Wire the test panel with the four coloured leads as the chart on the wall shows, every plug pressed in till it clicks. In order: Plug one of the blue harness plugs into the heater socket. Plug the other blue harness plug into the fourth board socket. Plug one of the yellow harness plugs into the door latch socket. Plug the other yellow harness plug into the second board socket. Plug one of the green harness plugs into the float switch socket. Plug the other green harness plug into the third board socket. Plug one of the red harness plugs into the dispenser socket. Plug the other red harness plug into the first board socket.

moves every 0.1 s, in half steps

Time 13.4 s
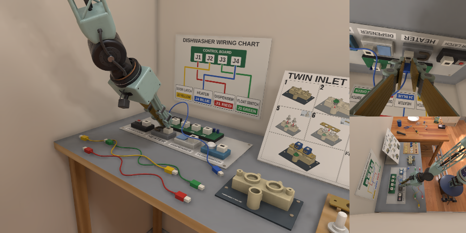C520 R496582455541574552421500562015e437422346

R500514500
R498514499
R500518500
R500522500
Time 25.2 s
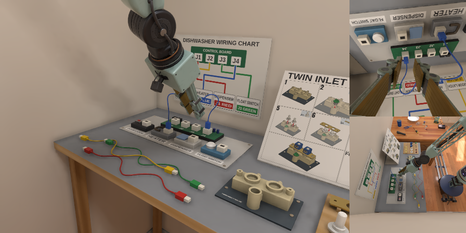C520 R519566443535577553436478574031e451412330

R410458464505524547500
R397482482501522549500
R391498497500520551500
R388508507499520550500
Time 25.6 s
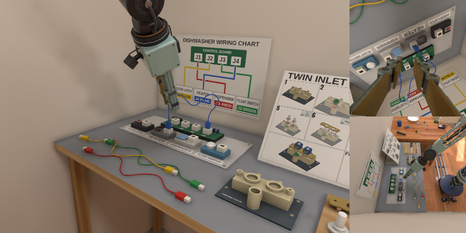C520 R499560439518584551461458582031e445403324

R388506514499520550500
R388504514498520552500
R392506514498518552500
R392506514496518551500
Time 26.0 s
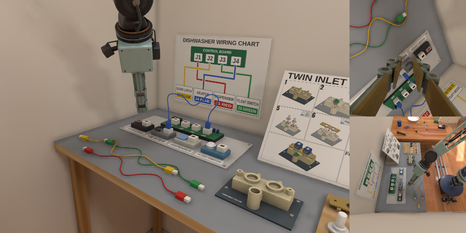C520 R476561441497587549491451587031e442403325

R391508516495518553500
R392510514493516552500
R395510513493516552500
R396512516491516552500
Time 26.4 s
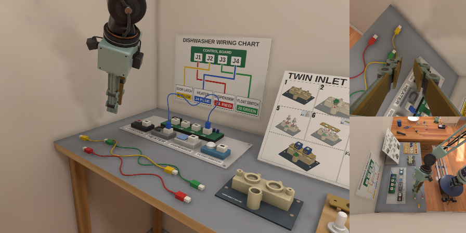C520 R454563443475585547520457588031e440406329

R400518516489516551500
R411536518487516550500
R423554518487516550500
R446572522485516549500
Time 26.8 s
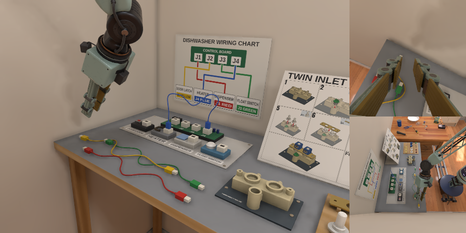C520 R435570446454578543543477587031e442416338

R464578518485516547500
R482570515488514537500
R490552510494512527500
R493532508498506515500
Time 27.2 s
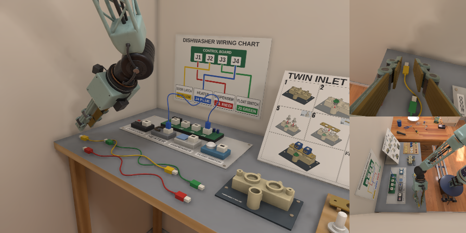C520 R430584449440569541555499584031e450433349

R495522504
R496512502
hold
hold
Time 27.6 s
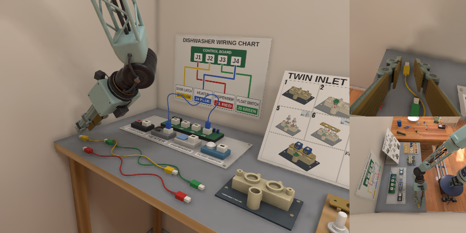C520 R429587450438567541555500583031e451436350

hold
R496516502
R493532505
R493534505
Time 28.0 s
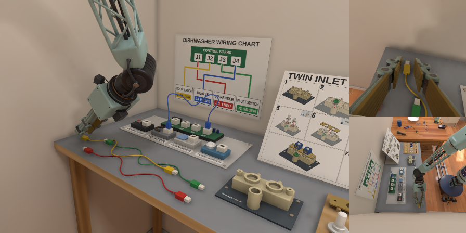C520 R428591451438567541555500583031e451438352

R497522501
R502508501
R502504501
hold
R500500500500500500469
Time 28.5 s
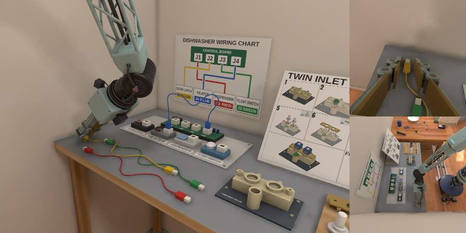C520 R428593451438567541555500583031e451440353

hold
hold
hold
hold
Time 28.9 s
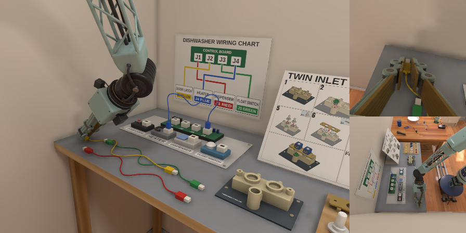C520 R428593451438567541555500583016e451441353

hold
hold
hold
R498478499504498493500
R498456499508494486500
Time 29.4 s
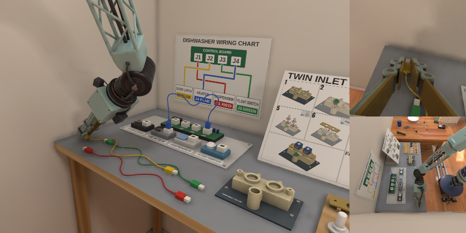C520 R428590451439567542555497584015e451439353

R505444499513490473500
R514452504519484463500
R524460507521482456500
R533468510522482455500
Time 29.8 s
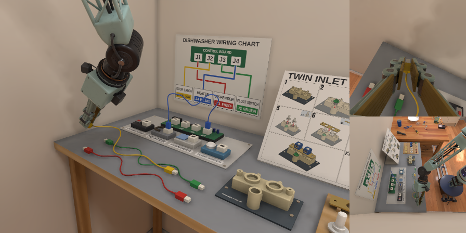C520 R432580452453575547540471587015e444426346

R539478513520482454500
R542486515517482454500
R544492516514482452500
R545496514512480451500
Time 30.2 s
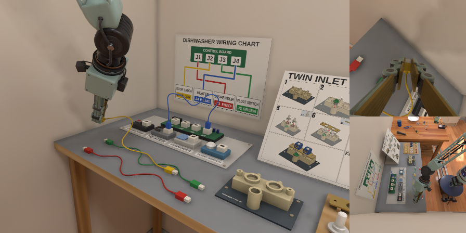C520 R440578455470581551514451586015e439418342

R547496515510480450500
R547494515510480450500
R546496517507480451500
R546498517506480450500
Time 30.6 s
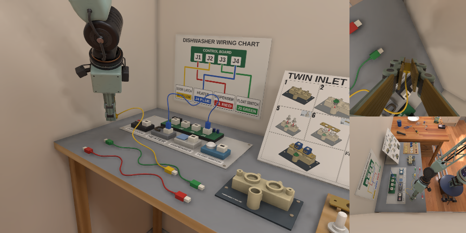C520 R450577458490584554482445582015e434415341

R547498518503480451500
R546498520501480450500
R547498523501480450500
R547498523500480449500
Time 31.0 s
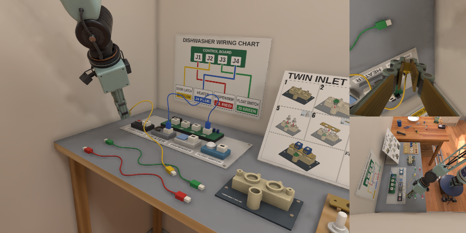C520 R460576462509583554452456576015e430415343

R546498524497480450500
R544498528494480450500
R544498532492482449500
R540502528489482452500
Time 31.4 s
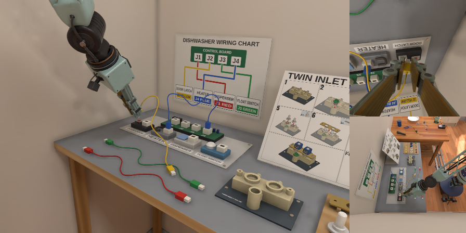C520 R470575468528579554429480567015e426419347

R536504534491484456500
R529516526492488463500
R517518519496492475500
R505516507
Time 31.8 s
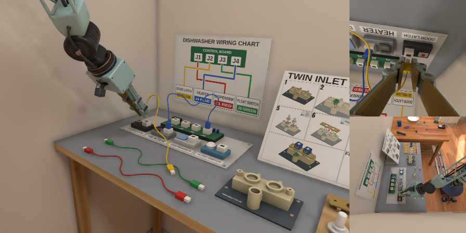C520 R474579472541575553421500561015e423425352

R501510503
hold
hold
R500502500
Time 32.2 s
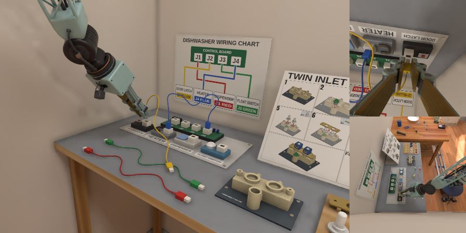C520 R474579472541574553421500561015e422426353

R500502500
R500504500
R500508500
R500514500497502501500
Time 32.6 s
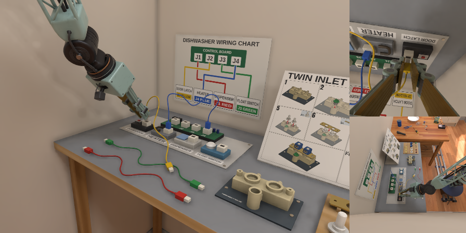C520 R474581472541574553421500561015e422427354

R500516500
R500516500500500500500
R500516500
R500518500
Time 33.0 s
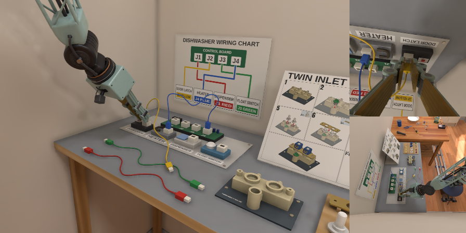C520 R474583472541574553421500562015e422429355

R500522500
R500524500
R500528500
R500530500
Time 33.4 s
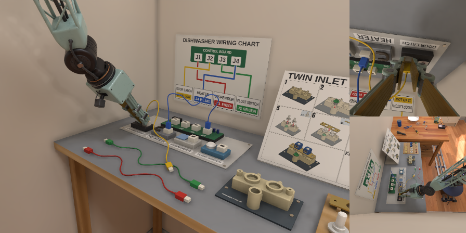C520 R474586472542573554422500562015e423430357

R501522498
hold
hold
R500512500
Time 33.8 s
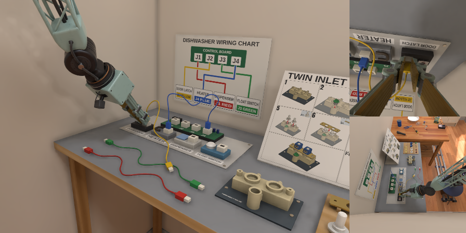C520 R474586472542573554421500562015e423431357

R501504498494500503515
R501502498
hold
R500502500
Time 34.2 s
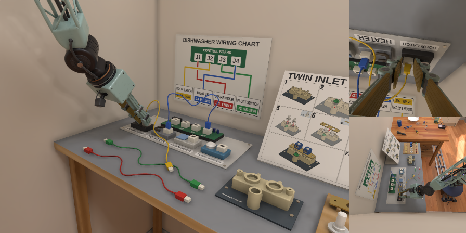C520 R474586472541575552421500562031e423430356

hold
hold
R498496499
R489480487
R481462473499498502500
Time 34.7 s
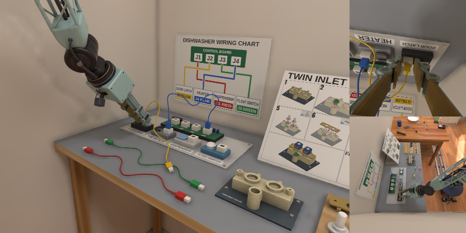C520 R474585471541575552421500562031e422429355

R478444457497484510500
R486442448493470519500
R502450437489466523500
R509462436487468522500
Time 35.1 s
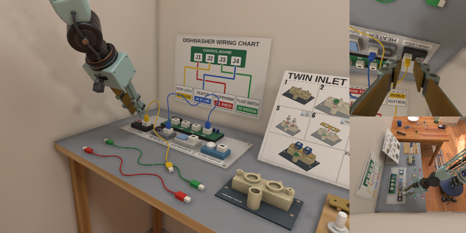C520 R471573461526579555413495549031e427415343

R518474437484468523500
R532484429480468523500
R547490419475464523500
R557490417472462521500
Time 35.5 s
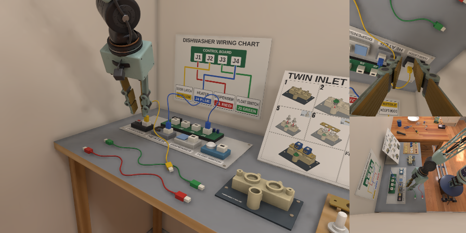C520 R477568447503588548405488529031e440409332

R554490423468462516500
R554494427462464510500
R552494431459466506500
R547494435458468501500
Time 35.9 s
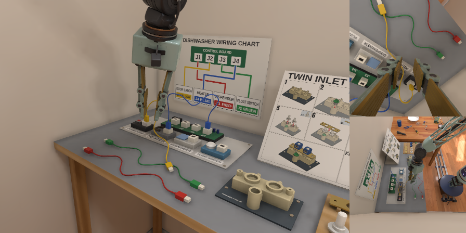C520 R488566432487596525401484507031e452412330

R544496440455470497500
R538500446453472494500
R536508449450474490500
R529518454450478487500
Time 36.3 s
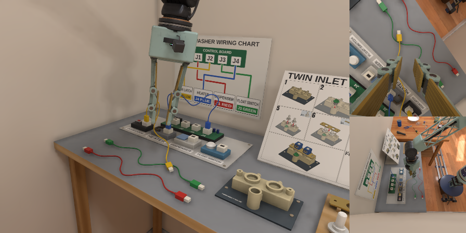C520 R496565420488599492401487491031e456422337

R523528460449480484500
R517542471449482484500
R511550477448482482500
R506556482449484480500
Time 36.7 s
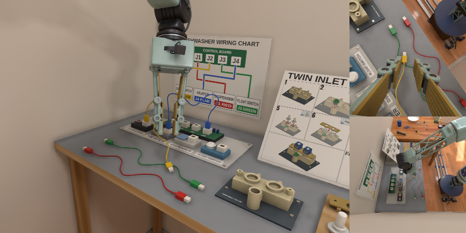C520 R501572413500591460402492482031e454441352

R499558490450484478500
R497556494455486478500
R496552495461490480500
R499538495475494488500
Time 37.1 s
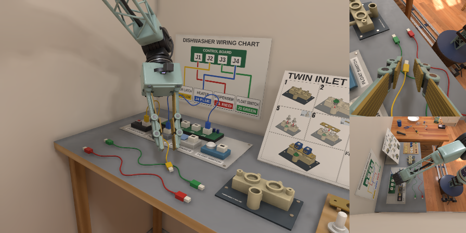C520 R501583411516575436403499475031e448467368

R500528493488496493500
R500512493
hold
hold
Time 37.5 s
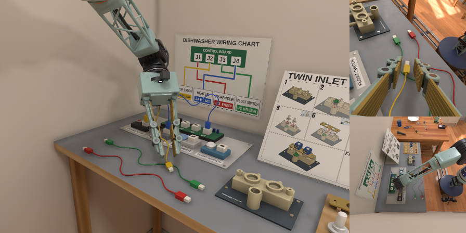C520 R501586410519571432404500473031e447472370

hold
R497510494503498490500
R495520488505498480500
R495522493506498482500
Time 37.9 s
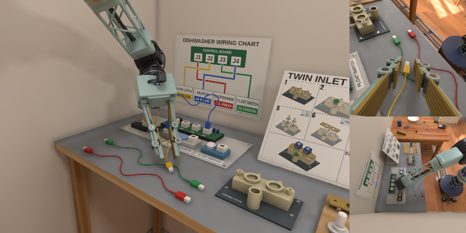C520 R500588409524570433404507473031e445469370

R503524499
R504518500501500498500
R502512501
R499506502
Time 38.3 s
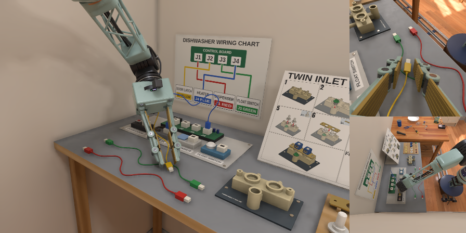C520 R501592409527570434404511473031e444470370

R500502500
R500500500500500500469
hold
hold
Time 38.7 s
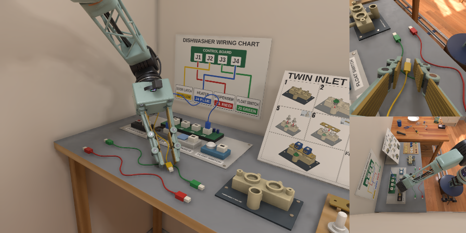C520 R501592409527570434404511473029e444471371

hold
hold
hold
hold
hold
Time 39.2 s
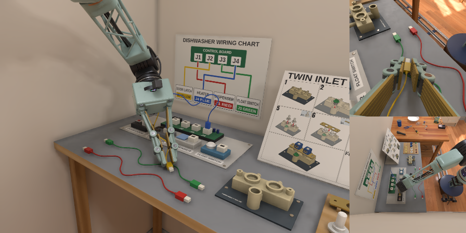C520 R501592409527570434404511473015e444471371

R501476498507502504500
R500450500514504508500
R497434510529506517500
R496438523541508521500
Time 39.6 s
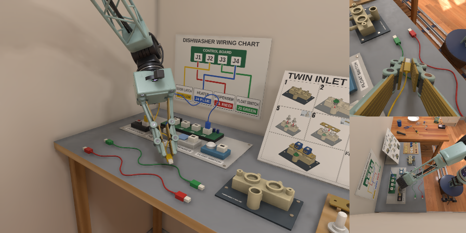C520 R500584410523577440404509475015e445458365

R492448534547512523500
R485460549550512525500
R480470558551512523500
R478476561552512521500
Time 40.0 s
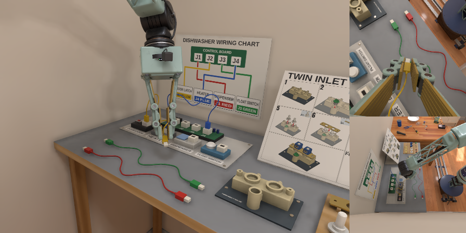C520 R497575419507594467401501484015e449438353

R478480566552514518500
R476482569553516517500
R474482573554518515500
R474480577553520512500
